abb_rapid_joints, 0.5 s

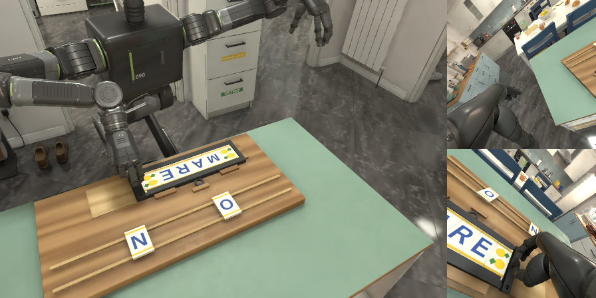R joints 130 60 -122 133 -122 76 -91, 447 -249 910, 4 -5 -100, 98 -21 4, 17, tips 15 29 124, 25 59 125, 7 62 126, -10 43 56, -22 41 51. L joints 131 70 -78 101 90 -98 30, 449 377 1151, 0 0 -100, -100 0 0, 96, tips 15 12 123, 21 -106 124, 4 -106 125, -13 -107 122, -28 -104 102. Torso joints 205. Base. Camera 1032 -425 1532, -57 47 -67, 62 78 2
T_ROB_R: MoveAbsJ [129.8,60.1,-121.8,133.4,-121.5,75.8,-90.5], vmax, fine, tool0;
T_ROB_R: g_MoveTo 16.9;
T_ROB_R: Set_thumb [14.9,28.6,124.2];
T_ROB_R: Set_index [24.7,59.4,125.0];
T_ROB_R: Set_middle [7.2,61.7,125.6];
T_ROB_R: Set_ring [-10.2,42.9,55.9];
T_ROB_R: Set_little [-21.8,41.2,50.8];
T_ROB_L: MoveAbsJ [130.6,70.3,-78.4,100.6,90.2,-98.0,30.2], vmax, fine, tool0;
T_ROB_L: g_MoveTo 96.0;
T_ROB_L: Set_thumb [15.0,12.0,123.1];
T_ROB_L: Set_index [21.1,-105.7,124.2];
T_ROB_L: Set_middle [4.0,-106.2,125.3];
T_ROB_L: Set_ring [-12.5,-106.9,121.5];
T_ROB_L: Set_little [-28.1,-104.4,102.2];
Set_torso [204.6];
Set_base [0.0,0.0,0.0];

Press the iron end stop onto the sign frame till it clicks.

T_ROB_R: MoveAbsJ [142.7,64.1,-116.5,132.2,-105.5,81.9,-101.7], vmax, fine, tool0;
T_ROB_R: g_MoveTo 45.6;
T_ROB_R: Set_thumb [14.9,16.6,124.3];
T_ROB_R: Set_index [23.7,76.8,125.0];
T_ROB_R: Set_middle [6.2,76.7,125.6];
T_ROB_R: Set_ring [-10.0,40.1,65.6];
T_ROB_R: Set_little [-21.9,40.1,58.2];
T_ROB_L: MoveAbsJ [130.7,70.3,-78.4,100.6,90.2,-98.1,30.2], vmax, fine, tool0;
